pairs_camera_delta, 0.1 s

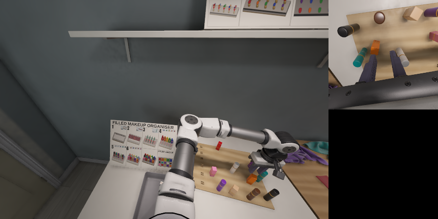R 459 309 551, 0 82 57, -99 -8 10, 30. Base. Camera 713, 0 -82 -57

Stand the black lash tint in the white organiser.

position x=+37 y=+25 z=-32 rotation rx=-0.1 ry=+0.1 rz=-0.1 | base forward=+0 left=+0 turn_left=+0.0
